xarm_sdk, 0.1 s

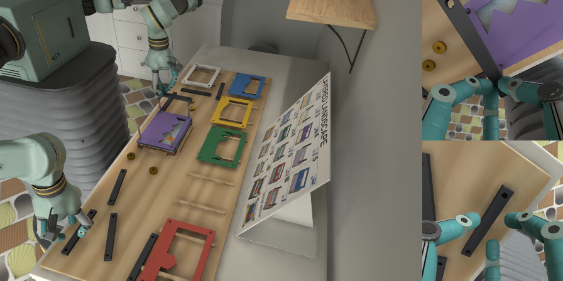R 366 -435 862, -1 0 -100, -100 -1 1, 33, tips 0 -25 147, 21 12 146, -21 12 147. L 390 66 948, 0 0 -100, -1 -100 0, 3, tips 0 16 144, 8 -4 143, -2 -3 144. Base. Camera 770 -735 1499, -19 73 -66, 96 28 3
right.set_servo_cartesian([365.6, -435.2, 861.6, 179.6, -0.1, -89.2])
right.set_gripper_position(199)
right.move_thumb(0.0, -25.0, 146.7)
right.move_index(21.0, 12.0, 146.5)
right.move_middle(-21.3, 12.4, 146.9)
left.set_servo_cartesian([389.7, 66.3, 948.4, -179.9, -0.2, -0.3])
left.set_gripper_position(17)
left.move_thumb(0.0, 15.6, 144.4)
left.move_index(7.9, -4.0, 142.9)
left.move_middle(-1.9, -3.5, 143.9)
base.move(0.0, 0.0, 0.0)

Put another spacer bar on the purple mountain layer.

right.set_servo_cartesian([365.7, -435.6, 861.5, 179.6, -0.1, -89.2])
right.set_gripper_position(201)
right.move_thumb(0.0, -24.9, 146.7)
right.move_index(21.6, 12.1, 147.2)
right.move_middle(-21.6, 12.6, 147.0)
left.set_servo_cartesian([389.3, 66.4, 948.3, -179.9, -0.2, -0.3])
left.set_gripper_position(100)
left.move_thumb(0.0, -4.8, 132.1)
left.move_index(-15.4, 9.4, 124.0)
left.move_middle(22.6, 13.2, 120.1)
